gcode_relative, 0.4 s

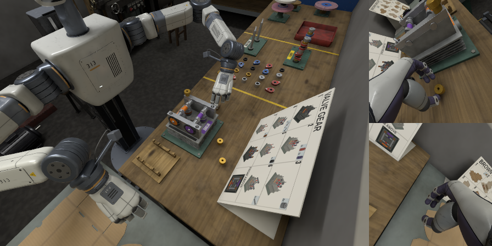R 563 -284 136, 0 0 -100, 100 5 0, 24, tips 15 27 124, 23 66 126, 7 67 125, -9 40 66, -21 39 59. L 514 248 56, -1 0 -100, -26 97 0, 35, tips 15 -22 124, 24 -72 125, 6 -72 125, -10 -40 66, -21 -39 60. Camera 766 -271 657, -40 44 -80, 80 60 -6

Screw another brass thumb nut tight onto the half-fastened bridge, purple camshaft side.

T1 G91 G1 X0.0 Y-0.1 Z0.0 A0.0 B0.0 C0.0 S24.4
T2 G91 G1 X-0.8 Y-0.3 Z-9.4
